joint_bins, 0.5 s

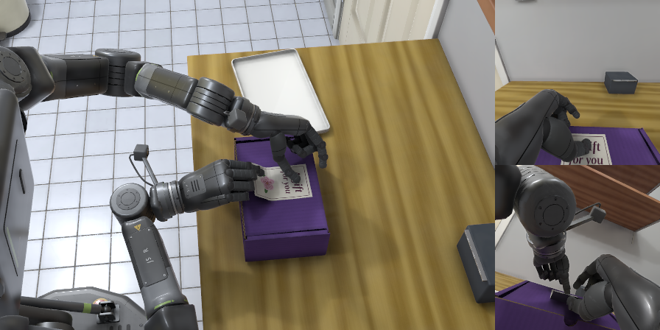R joints 64 3 -96 108 -43 -99 101, 475 123 111, 84 26 -48, 53 -16 83, 6, tips 15 32 124, 15 62 126, 7 44 74, -10 41 66, -22 39 59. L joints 46 41 -39 117 23 -62 82, 580 137 101, 38 -54 -75, -92 -33 -23, 25, tips 16 -19 125, 15 -75 125, 6 -44 74, -10 -40 66, -21 -39 59. Torso joints 187. Base. Camera 393 -522 1013, 7 60 -80, 99 -11 0

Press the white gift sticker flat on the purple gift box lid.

124 128 131 130 124 128 123 16 127 127 129 128 128 128 128 128 128 128 128 128 128 128 128 128 128 128 128 128 128 128 65 127 127 127 128 128 128 128 128 128 128 128 128 128 128 128 128 128 128 128
